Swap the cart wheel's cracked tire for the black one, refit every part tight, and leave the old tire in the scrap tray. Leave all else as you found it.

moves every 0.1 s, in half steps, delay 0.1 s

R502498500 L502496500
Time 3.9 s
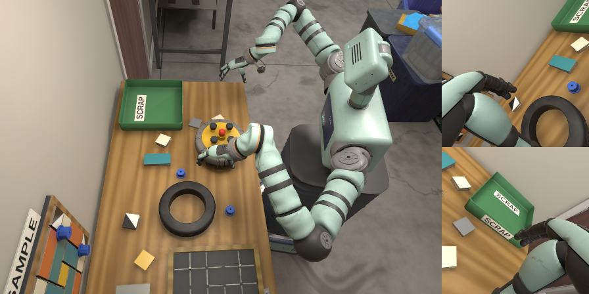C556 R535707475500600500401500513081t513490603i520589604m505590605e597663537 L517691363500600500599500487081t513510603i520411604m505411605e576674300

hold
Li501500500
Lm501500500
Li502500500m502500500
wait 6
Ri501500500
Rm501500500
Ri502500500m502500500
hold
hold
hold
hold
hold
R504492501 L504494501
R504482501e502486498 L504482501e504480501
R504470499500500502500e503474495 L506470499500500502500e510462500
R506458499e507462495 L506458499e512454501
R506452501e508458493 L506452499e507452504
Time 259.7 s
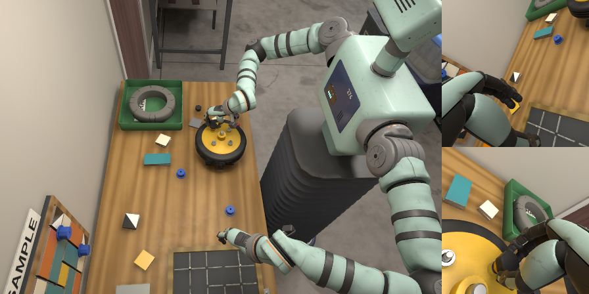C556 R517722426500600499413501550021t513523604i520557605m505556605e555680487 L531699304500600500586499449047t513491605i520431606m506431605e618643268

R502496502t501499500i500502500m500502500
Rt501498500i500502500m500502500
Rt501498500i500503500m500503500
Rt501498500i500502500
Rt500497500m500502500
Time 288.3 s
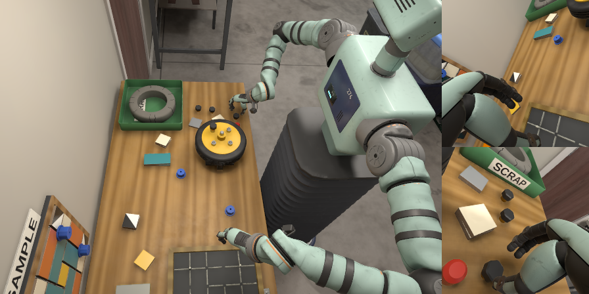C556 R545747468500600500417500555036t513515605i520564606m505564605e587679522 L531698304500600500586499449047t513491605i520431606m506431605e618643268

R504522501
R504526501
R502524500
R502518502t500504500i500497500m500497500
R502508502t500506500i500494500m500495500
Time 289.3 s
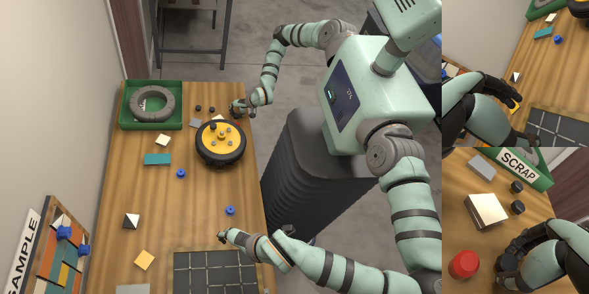C556 R545755468501600500416501554024t513521605i520557606m505557605e588682520 L531698304500600500586499449047t513491605i520431606m506431605e618643268

R502496500t501513496i499495498m500496498
R502484500t501514496i499493498m500495498
R502472500t501514496i499491498m500493498e494486507
R502466502500494500500
R502460500500484500500
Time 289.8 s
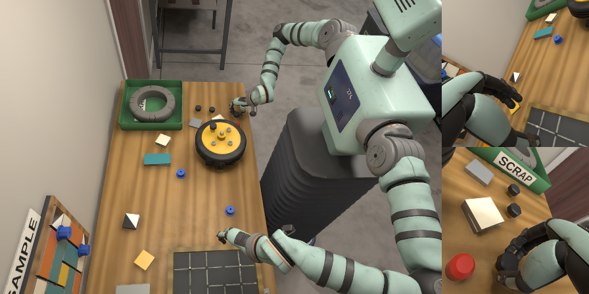C556 R545751468501600500416501554021t513523604i521557606m506557605e588681521 L531698304500600500586499449047t513491605i520431606m506431605e618643268

R500454498500468500500
R499450494500452500500
R500450490500444500500
R499450485500442500500e491428525
R498452481500442500500e488430518
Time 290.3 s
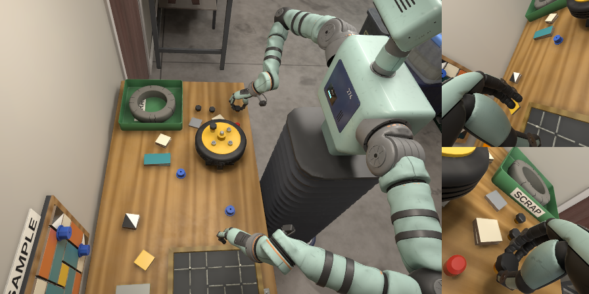C556 R545739466500600501401500517021t512523604i521557606m506557605e587667528 L531698304500600500586499449047t513491605i520431606m506431605e618643268

R495454474498442500500
R494456470498442500500
R495460468498442500500
R495464466498442500500
R492464461500442500500t503514497
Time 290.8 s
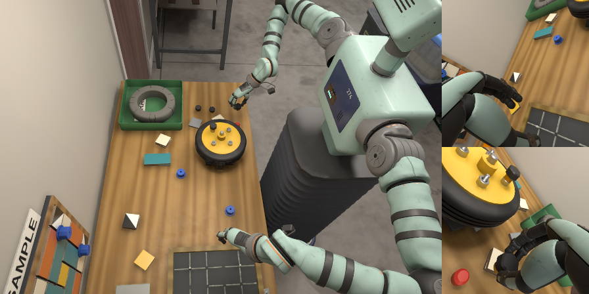C556 R543727458500600500408500462021t512523604i521557606m506557605e584651531 L531698304501600500586499449047t513491605i520431606m506431605e618643268

R492466459500442500500
R493470458498442500500
R491472457498442500500
R491474455500442500500e442454465
R492476453500442498500e432446455
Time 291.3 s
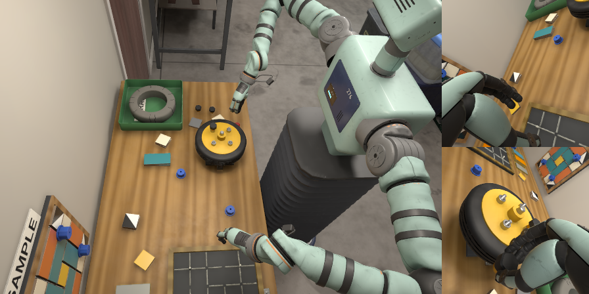C556 R541720446500600500442500418021t514523605i521557606m506556605e576642528 L531698304501600500586499449047t513491605i520431606m506431605e618643268

R494478454500440498500
R494480454500440500500t501514496
R491484455500442500500e442460438
R489484455500442500500
R492486451500442500500
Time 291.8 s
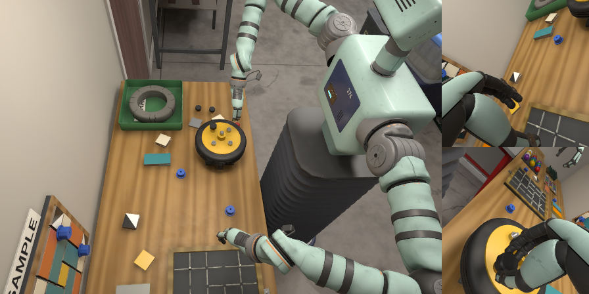C556 R538715433500600501494501400021t514523605i521557606m506556605e558627513 L531699304501600500586499449047t513491605i520431606m506431605e618643268

R494488450498440500500
R494490452498440500500
R494494452498442500500
R492498451498444500500e460528430
R492502451500444500500
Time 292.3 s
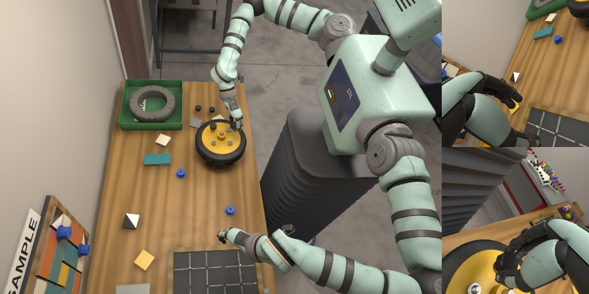C556 R535713419500600500549500413021t514523605i521557606m506556605e548637500 L531698304501600499586499449047t513491605i520431606m506431605e618643268

R493508456500444502500
R497512469500454502500
R501516486500468502500
R503508497500484502500
R502502502
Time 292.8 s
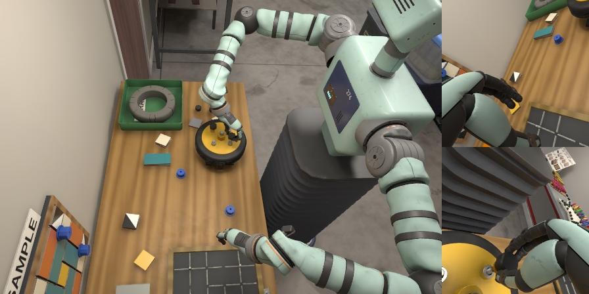C556 R533717410500600500581500441021t514523605i521557606m506556605e541644483 L531699303501600500586499449047t513491605i520431606m506431605e618643268

R501498504500500500500
hold
hold
Rt500514496
Re505528505
R504498501e512554513
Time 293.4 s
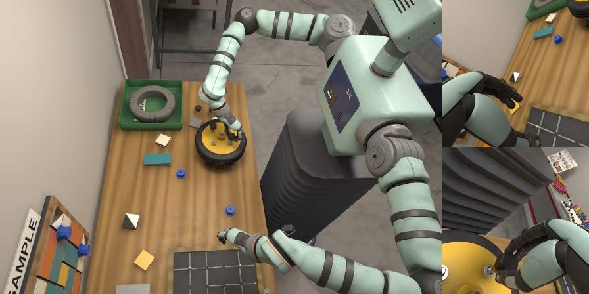C556 R533717410500600500581500441021t513523605i521557606m506556605e541645482 L531699304501600500586499449047t513491605i520431606m506431605e618643268

R503498503e515564514
Re519570508
Re520568502
R502504502e515552497
R502512502e510534494
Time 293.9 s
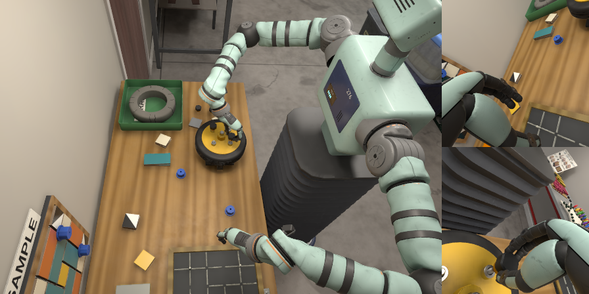C556 R533717410500600500581500441021t513523605i521556606m506557605e545662485 L531698304500600500586499449047t513491605i520431606m506431605e618643268

R502512502e506520493
R502510500
R502510502
R503510503500502500500
R503506503500536500500
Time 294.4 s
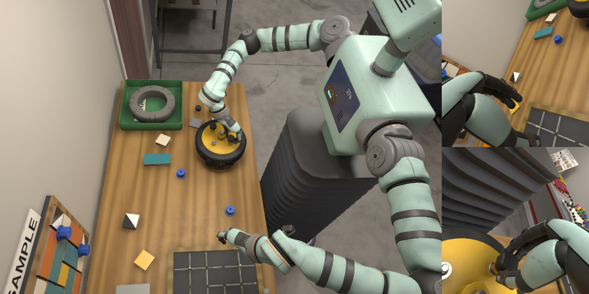C556 R533721410500600500581500441021t513523605i521556606m506557605e547667485 L531699304500600500586499449047t513491605i520431606m506431605e618643268

R502502502500582500500
R502502502500604502500t502515495
R501502504500608502500
R501502504500610500500e535508555
R502502502500610500500
